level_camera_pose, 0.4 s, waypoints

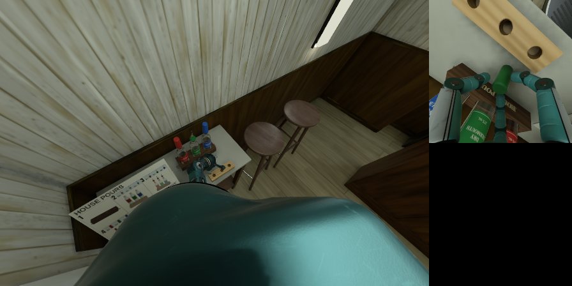R -40 848 361, -2 95 31, -76 19 -62, 45, tips 0 -31 152, 27 15 153, -27 16 152. Base. Camera 1708, 0 85 52, 100 0 0
R490712340498595531424519438045t500500500i500500500m500500500 B500500500

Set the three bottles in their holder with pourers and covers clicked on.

R490712340498595531424519438035t500505499i492496497m507496498
